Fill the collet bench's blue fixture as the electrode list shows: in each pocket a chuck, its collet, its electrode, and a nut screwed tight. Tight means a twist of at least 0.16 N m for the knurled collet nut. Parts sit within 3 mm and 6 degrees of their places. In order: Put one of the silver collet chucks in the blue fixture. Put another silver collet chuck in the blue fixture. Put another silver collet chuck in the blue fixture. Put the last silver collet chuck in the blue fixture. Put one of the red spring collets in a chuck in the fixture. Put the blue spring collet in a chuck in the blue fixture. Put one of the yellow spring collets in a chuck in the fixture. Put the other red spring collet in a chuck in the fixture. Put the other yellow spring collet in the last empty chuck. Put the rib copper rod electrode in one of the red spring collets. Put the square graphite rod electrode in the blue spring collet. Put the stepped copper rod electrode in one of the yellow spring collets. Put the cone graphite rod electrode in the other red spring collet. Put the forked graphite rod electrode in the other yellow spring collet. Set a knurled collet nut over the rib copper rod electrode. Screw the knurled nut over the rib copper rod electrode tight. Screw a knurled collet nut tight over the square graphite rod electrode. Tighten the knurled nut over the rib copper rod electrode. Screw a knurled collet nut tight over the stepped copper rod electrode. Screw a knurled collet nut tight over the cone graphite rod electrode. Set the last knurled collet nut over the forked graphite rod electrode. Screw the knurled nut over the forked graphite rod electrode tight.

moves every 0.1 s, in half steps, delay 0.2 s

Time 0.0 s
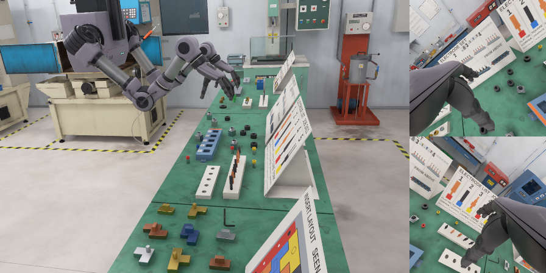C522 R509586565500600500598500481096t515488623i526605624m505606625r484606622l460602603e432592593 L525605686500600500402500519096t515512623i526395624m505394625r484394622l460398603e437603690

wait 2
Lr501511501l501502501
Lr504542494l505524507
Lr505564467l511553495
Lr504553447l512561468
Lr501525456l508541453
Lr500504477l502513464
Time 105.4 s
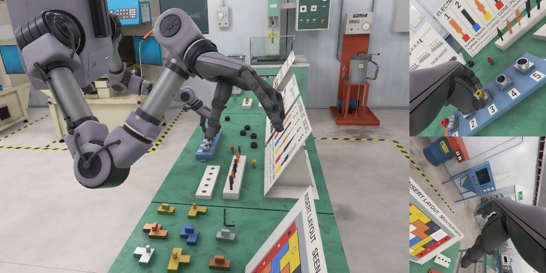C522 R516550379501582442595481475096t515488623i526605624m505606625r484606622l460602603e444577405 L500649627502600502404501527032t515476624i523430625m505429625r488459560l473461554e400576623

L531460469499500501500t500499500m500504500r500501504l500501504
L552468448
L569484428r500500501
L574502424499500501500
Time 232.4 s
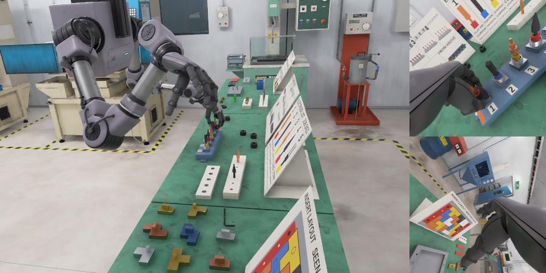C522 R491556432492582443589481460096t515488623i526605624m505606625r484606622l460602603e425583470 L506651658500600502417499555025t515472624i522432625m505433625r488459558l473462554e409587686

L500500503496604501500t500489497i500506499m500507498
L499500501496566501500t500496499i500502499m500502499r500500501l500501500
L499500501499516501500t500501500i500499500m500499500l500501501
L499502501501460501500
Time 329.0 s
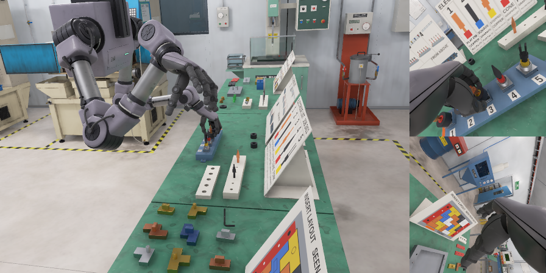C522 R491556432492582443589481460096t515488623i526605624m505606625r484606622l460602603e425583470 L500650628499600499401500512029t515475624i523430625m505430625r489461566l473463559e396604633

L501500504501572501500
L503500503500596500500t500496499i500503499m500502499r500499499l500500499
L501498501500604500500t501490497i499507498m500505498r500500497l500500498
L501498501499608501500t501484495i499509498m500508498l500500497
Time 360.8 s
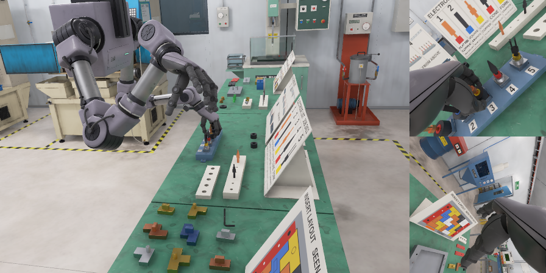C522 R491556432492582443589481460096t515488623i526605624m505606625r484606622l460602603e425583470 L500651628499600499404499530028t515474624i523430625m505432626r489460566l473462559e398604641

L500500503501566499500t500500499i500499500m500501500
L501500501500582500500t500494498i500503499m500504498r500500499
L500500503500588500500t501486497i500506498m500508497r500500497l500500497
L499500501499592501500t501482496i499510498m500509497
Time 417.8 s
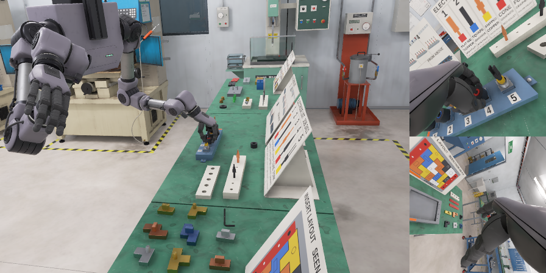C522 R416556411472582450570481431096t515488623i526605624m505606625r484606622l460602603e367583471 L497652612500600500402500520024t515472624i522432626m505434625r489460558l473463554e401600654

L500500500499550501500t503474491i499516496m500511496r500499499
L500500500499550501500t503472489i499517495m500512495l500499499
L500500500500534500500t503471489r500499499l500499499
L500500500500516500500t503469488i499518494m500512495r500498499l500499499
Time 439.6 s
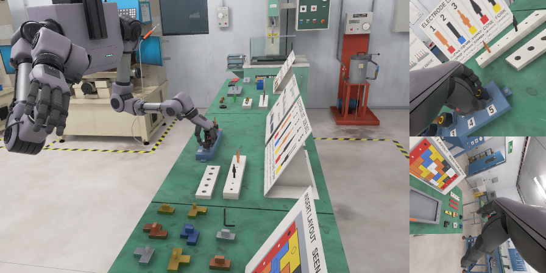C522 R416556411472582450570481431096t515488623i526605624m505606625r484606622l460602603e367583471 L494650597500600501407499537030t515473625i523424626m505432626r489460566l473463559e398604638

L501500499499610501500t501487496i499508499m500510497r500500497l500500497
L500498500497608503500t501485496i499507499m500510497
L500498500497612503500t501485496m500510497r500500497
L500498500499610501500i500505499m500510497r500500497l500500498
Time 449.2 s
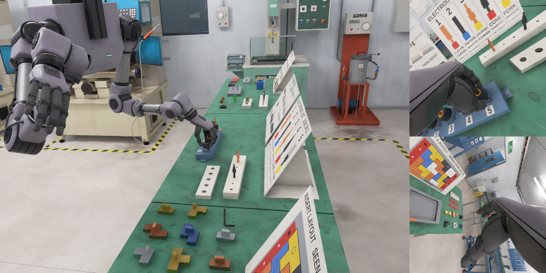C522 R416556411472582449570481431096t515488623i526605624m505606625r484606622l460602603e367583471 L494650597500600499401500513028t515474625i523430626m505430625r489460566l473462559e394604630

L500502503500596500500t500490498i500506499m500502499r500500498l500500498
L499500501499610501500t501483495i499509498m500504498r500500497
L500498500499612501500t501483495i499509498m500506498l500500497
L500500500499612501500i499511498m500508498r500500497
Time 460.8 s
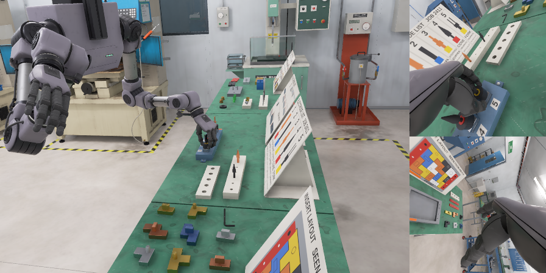C522 R416556411472582450570481431096t515488623i526605624m505606625r484606622l460602603e366583471 L494651597499600500415499552033t515476624i523428625m505427625r489460562l473462556e401603644

L500498497503434497500i500501500l500500503
L500500500503464497500t500495500i500499500m500505500
L500502500501488499500t500498500i500502500m500501500
Lt500492498i500506499m500503499r500500499l500500499
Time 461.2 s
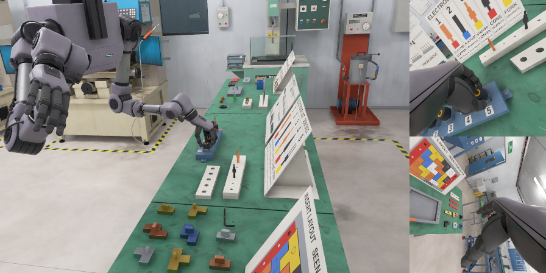C522 R416556411472582449570481431096t515488623i526605624m505606625r484606622l460602603e367583471 L494651597500600500400500506029t515474625i523429625m505431626r489460566l473462560e394604628

L500500500t501486496i499509498m500506497r500500497l500500497
L500500500500504500500t501487497i499506499m500506498
L500500500500524500500r500500497
L499500501500548500500t501489497r500500497l500500498
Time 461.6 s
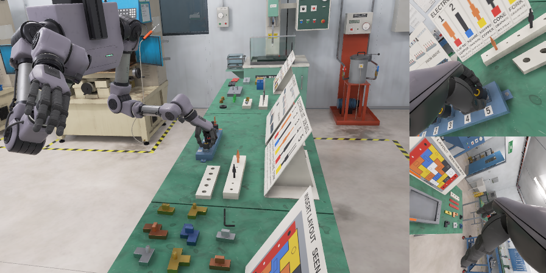C522 R416556411472582450570481431096t515488623i526605624m505606625r484606622l460602603e367583471 L494651597500600500400500506026t515472624i522431625m505431625r489460563l473462557e394604627

L500500503500576500500l500500498
L501500501500598500500t501488496i499507498r500500497l500500498
L501500501500608500500t501486496i499508498m500507498r500499497l500500498
L501500501499610501500t501484496l500499498
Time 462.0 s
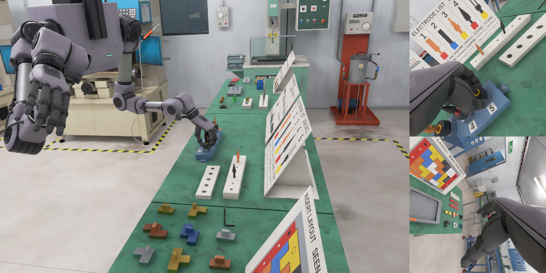C522 R416556411472582450570481431096t515488623i526605624m505606625r484606622l460602603e367583471 L494651597500600501416500555026t515472624i522431626m505432625r489460560l473462555e401603644

L501500501499610501500t501484495i499508498m500507497r500499498l500499498
L501500501499610501500r500499498l500499498
L501500501500612503500l500499498
L501500501500602503500t501488497i500506499m500505499
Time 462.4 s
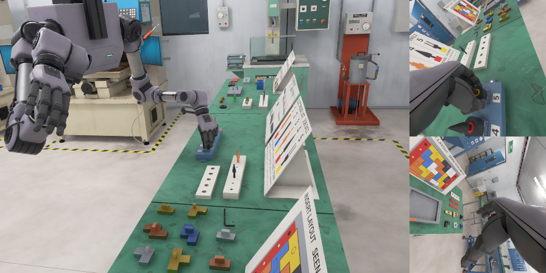C522 R416556411472582450570481431096t515488623i526605624m505606625r484606622l460602603e367583471 L494651597501600501482499598025t515472624i522432625m505432625r488459557l473461553e423598661

L501498499497562503500t500496500i500502500m500502500r500500501l500500501
L500498500499514501500t500501500i500499500m500499500
L500500500501458501500
L499502499501414501500i500499500m500499500
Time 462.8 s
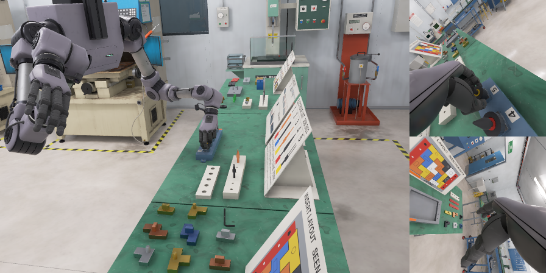C522 R416556411472582450570481431096t515488623i526605624m505606625r484606622l460602603e367583471 L495651597501600500528500596027t516474625i522431626m505431625r488458557l473461553e434598659

L497502500500396500500t500501500i500499500m500499500
L497500500499390499500t500503500i500497500m500497500
L499500499499390499500i500497500m500497500
L497500497500392497500r500501501
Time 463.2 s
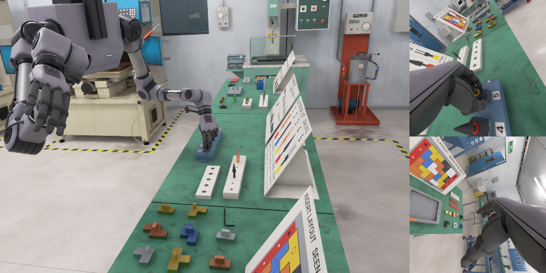C522 R416556411472582450570481431096t515488623i526605624m505606625r484606622l460602603e366583471 L494651597499600501459499591031t515475624i523429626m505429625r488458557l473461553e417599660

L497500497501390499500t500502500i500500499r500501504l500501503
L499500496501394499500t500498500i500503500m500501500r500501509l500501507
L500500497503412497500t500495500i500505500m500505500
L500498497503440497500t500495500
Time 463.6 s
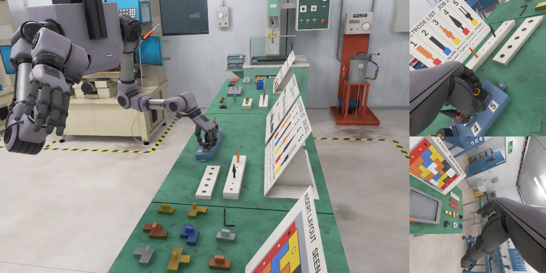C522 R416556411472582450570481431096t515488623i526605624m505606625r484606622l460602603e366583471 L494651597499600499406499534035t515477624i523428625m505427625r489460561l473462556e397604638

L500500500501486499500t500496500i500499500m500505500r500500501l500500501
L501500501501534499500t500499500i500501500m500501500
L501500504503574500500t501493498i500504499m500502499r500500499l500500499
L500500503500598500500t501487496i499508498m500505498r500500497l500500497
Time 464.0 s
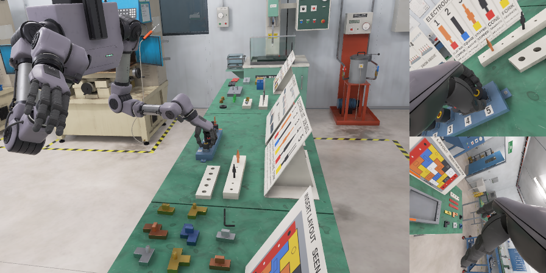C522 R416556411472582450570481431096t515488623i526605624m505606625r484606622l460602603e367583471 L494651597500600500402500522028t515474625i523429626m505431625r489460566l473462560e395604632

L501500501499608501500t501483495i499509498m500507497
L501500501499612501500r500500497
L500498500499612501500i499509498m500508498r500500497l500500498
L500498500499612501500l500500498
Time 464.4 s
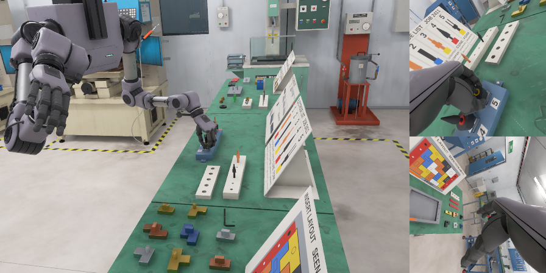C522 R416556411472582450570481431096t515488623i526605624m505606625r484606622l460602603e367583471 L494652597500600501444499583025t516472624i522431625m505432625r489460563l473462557e411601655

L500500500499610501500t501485496r500500497l500500498
L500498500499606501500r500500497l500500498
L500498500499566504500
Lr500499497l500499498
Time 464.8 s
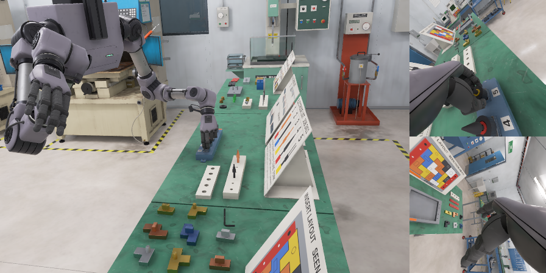C522 R416556411472582450570481431096t515488623i526605624m505606625r484606622l460602603e367583471 L494651598502600501521499598025t517472624i522432625m505432625r489460560l473462555e432598659

hold
L501498499500502500500t497485495l500499498
Lr500499499l500499498
hold
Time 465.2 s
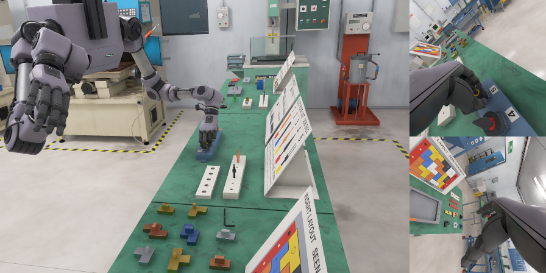C522 R416556411472582450570481431096t515488623i526605624m505606625r484606622l460602603e367583471 L494651597500600500531500595025t518472624i522432625m505432625r488459557l473461553e435598658

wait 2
L500500500500500500500t498492498i500504499m500503499
L500500500500490500500t500499500i500500501m500501500
L500500500500454500500t500501500i500499500m500499500
L499500499500414500500m500499500
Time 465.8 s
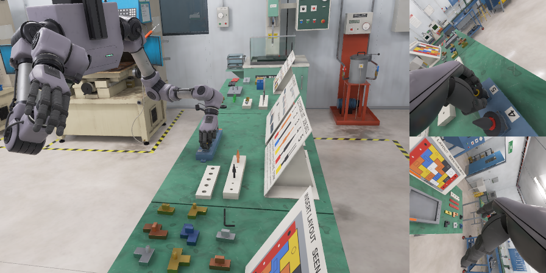C522 R416556411472582450570481431096t515488623i526605624m505606625r484606622l460602603e367583471 L494651597500600500528500596026t518473624i522432625m505432625r488458556l472460551e434598658

L497502500500396500500t500501500i500499500m500499500
L497500500500390500500i500499500m500499500
L499500499500390497500t500504500i500496500m500496500
L499500499500390497500
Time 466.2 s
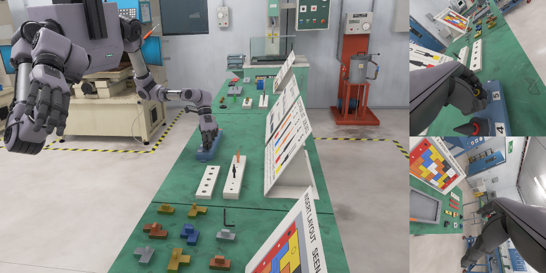C522 R416556411472582450570481431096t515488623i526605624m505606625r484606622l460602603e366583470 L494651597499600500460499592030t518474624i523429626m505430626r488458556l472460551e417599660

L497502497501392499500i500498500r500501501l500500501
L500500497501394499500t497499500i500503500m500503500r500502510l501502508
L499500496501412499500t497496500i499505500m500506500
L499500499501436499500i499506500
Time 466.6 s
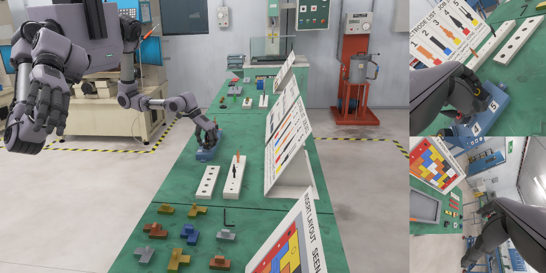C522 R416556411472582450570481431096t515488623i526605624m505606625r484606622l460602603e366583471 L494651597499600499406500534036t517477624i523427626m505427626r488459558l473461553e397604638

L500502500503466500500t500496500i499506500m500506500
Lt500497500i500500499m500500499l500500501
L499502501503502500500t501489497i500506498m500506497r500500499l500500499
Lt503477492i499512496m500511495r500500497l500500498
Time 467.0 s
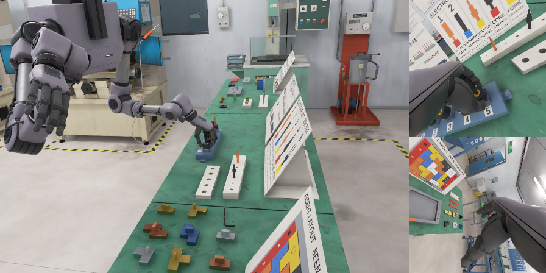C522 R416556411472582450570481431096t515488623i526605624m505606625r484606622l460602603e367583471 L494651597500600500400500506028t515475624i522432626m505432626r489460566l473462559e394604628

L499502501500502500500t504468488i499518495m500517494
L500500500t504470488i499518495m500516494r500500497l500500497
L500500500r500500497
Ll500500498
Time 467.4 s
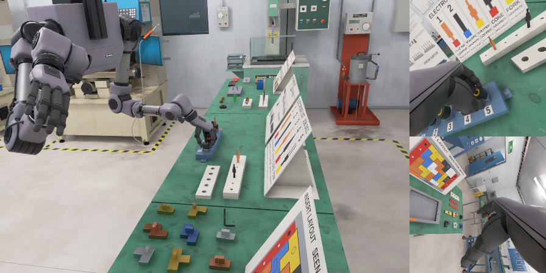C522 R416556411472582450570481431096t515488623i526605624m505606625r484606622l460602603e367583471 L494651597500600500400500507024t515472624i522432625m505434625r489460563l473462557e394604628

L500500500500504500500i499518495r500500497l500500498
L500500500500520500500
L500502500500538500500r500499497l500499498
L499502501500548500500
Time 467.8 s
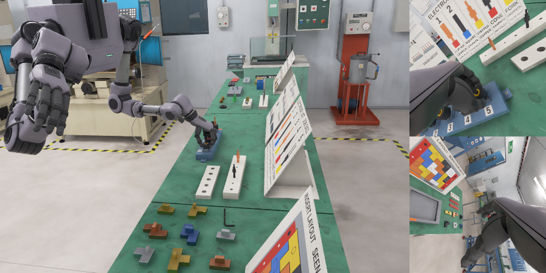C522 R416556411472582450570481431096t515488623i526605624m505606625r484606622l460602603e367583471 L494651597500600500401500513024t515472624i522432625m505434625r489460560l473462554e395604630

L499502501500550500500
L499502499499550501500t500470488r500499498l500499498
L499502499499548501500
L497502497499530501500
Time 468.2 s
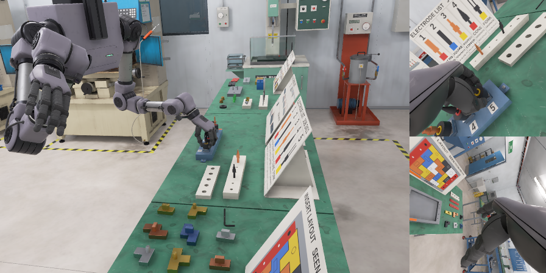C522 R416556411472582450570481431096t515488623i526605624m505606625r484606622l460602603e367583471 L494651597500600500412500548023t519471624i522432626m505434625r488459557l473461553e399603642

hold
Lt497471488i499519494r500499499l500499499
hold
L497502497500504500500
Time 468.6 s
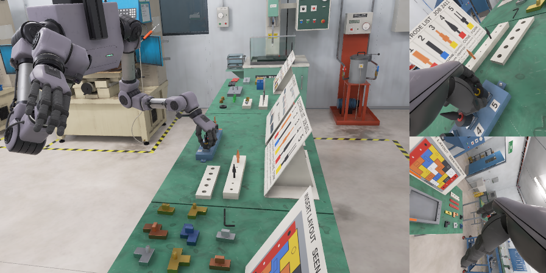C522 R416556411472582450570481431096t515488623i526605624m505606625r484606622l460602603e367583471 L495651597500600500419500559023t518471624i522432626m505434625r488458556l472461551e402603646

L497502497500522500500
L499502499501542501500
L497502497500552503500
L496500496499550501500t496470488m500513495
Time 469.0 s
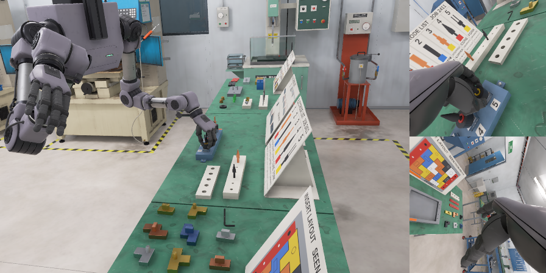C522 R416556412472582450570481431096t515488623i526605624m505606625r484606622l460602603e367583471 L495651598501600501428500570024t518472624i522431626m505435625r488457555l472460550e406602651

L494500494499532501500
Lt502472489i499520493m500509496
L492504497t509474490i498523492m500509497
hold
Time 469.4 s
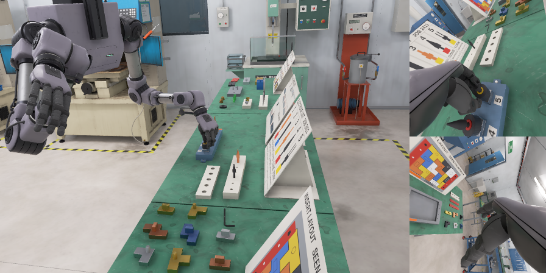C522 R416556411472582450570481431096t515488623i526605624m505606625r484606622l460602603e367583471 L495651597501600501447500585014t506465621i522432625m505441623r488457555l472460550e412600657

Lt509481493i499518495m500506498
L490504499t503493498i500506499m500501499
L490504499500498503500t499500500i500499500m500499500
L490504499500496503500t499500500m500498500
Lt500501500i500500499
L492504497499496501500i500500499m500498500
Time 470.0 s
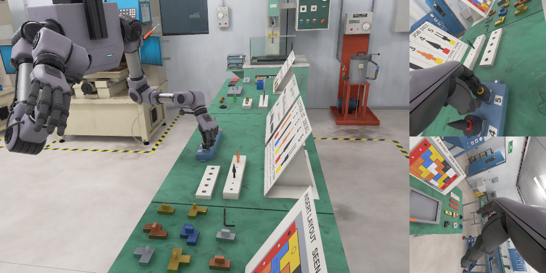C522 R416556411472582450570481431096t515488623i526605624m505606625r484606622l460602603e367583471 L495651598501600500446500584016t506467622i522430626m505440623r488457555l472460550e412600657

L492504497499496501500t500503500i500498500m500496500
L492502497500496503500t503510501i501494500m500489501r500501503l500501503
L493502496500490503500t506512502i501493500m500486502r500503506l500501504
L494502494500458500500t507509502i500495500m500486502r500503507l500501504
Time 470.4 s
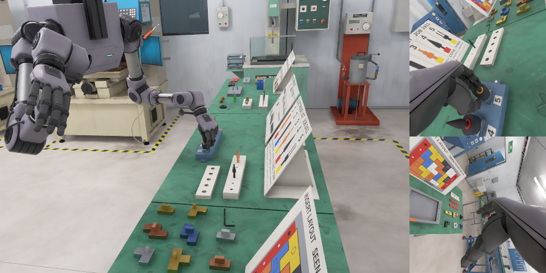C522 R416556411472582450570481431096t515488623i526605624m505606625r484606622l460602603e367583471 L495651598500600500444500583023t506470622i523428625m505436623r488457556l472460551e412600657

L499500499500424500500t506505501i500499500m500493501r500502506l500501505
L499500499500406500500i500503500m500500501r500500505l500501504
L501500499501406499500t502497500i500501500m500501500r500500504l500501504
L500500497501418499500t501495500i500504500m500504500
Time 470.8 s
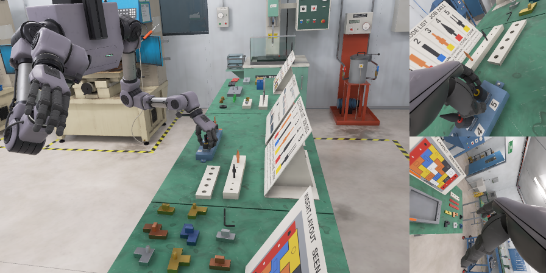C522 R416556411472582450570481431096t515488623i526605624m505606625r484606622l460602603e366583471 L494651597499600499413499550040t514479624i523424625m505424625r489460564l473462557e400603643

L501498499501436499500t501496500i500505500m500505500
L503498500501466499500t500497500
L503500500501490499500t500498500i500505500m500505500
L500500500503502500500i500505500m500505500
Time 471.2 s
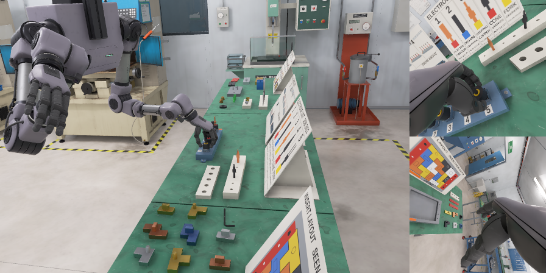C522 R416556411472582449570481431096t515488623i526605624m505606625r484606622l460602603e367583471 L494651597500600499400500506031t515475624i523429625m505429625r489460566l473462559e394604628

L500500500t500502500i500505500m500505500
L500500500500502500500t500497499i500502499m500502499
Lt501483496i499507498m500507497r500499498l500500499
Lt503470490i499512496m500512494r500500497l500500497
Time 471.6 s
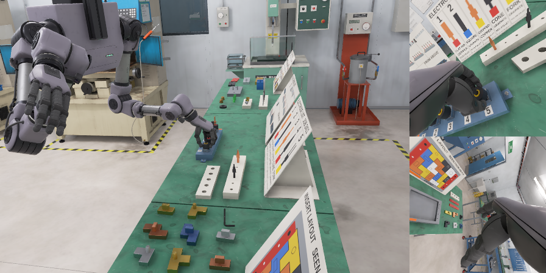C522 R416556411472582450570481431096t515488623i526605624m505606625r484606622l460602603e367583471 L494651597500600500400500507028t515476624i522432625m505432626r489460566l473462559e394604628

Lt503468488i499515495m500515494
L500500500500504500500i499517495m500516493r500500497
L501500501500522500500r500500497l500500498
L501500501500540500500l500500498
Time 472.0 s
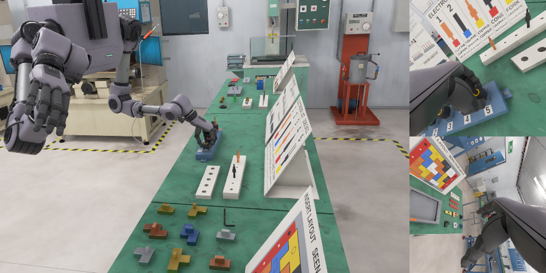C522 R416556411472582450570481431096t515488623i526605624m505606625r484606622l460602603e367583471 L494651597500600500400500508024t515471624i522433625m505432625r489460563l473462556e394604628

L500500503500548500500m500516494r500500497l500500498
L500500500500550500500l500499498
L499500499500550500500
L499500499500548500500t496470488r500499497l500499498
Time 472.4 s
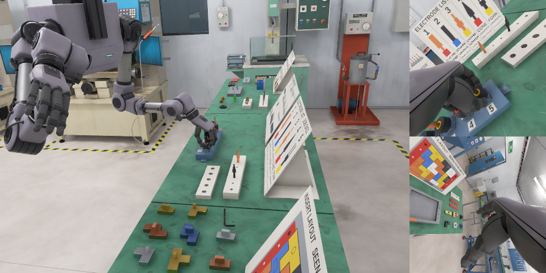C522 R416556411472582450570481431096t515488623i526605624m505606625r484606622l460602603e367583471 L494651597500600501408500539023t521471624i522432625m505434624r489460559l473462554e398604638

L499500499497532500500
hold
Lt497470488i499519494m500512495r500499499l500499499
hold
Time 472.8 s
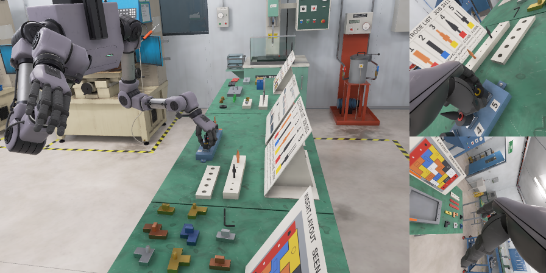C522 R416556411472582450570481431096t515488623i526605624m505606625r484606622l460602603e367583471 L495651598501600500419500559023t518471624i522431625m505435625r488459557l473461552e402603646

L496502496500504500500
L496502496500518500500
L497502497500532503500
L496502496500540503500
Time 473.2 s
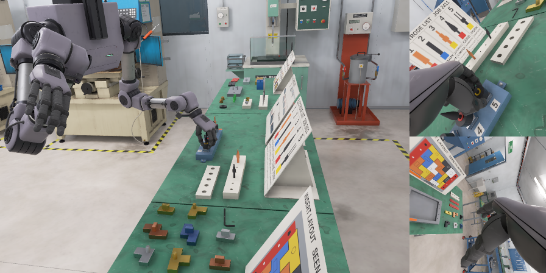C522 R416556411472582450570481431096t515488623i526605624m505606625r484606622l460602603e367583471 L495651598501600501422501562023t517471624i522431625m505435625r488458556l472460551e403603648

L496502496499540501500
L494502494499526501500
L493502496t503473489i498521493m500508496r500499499
hold
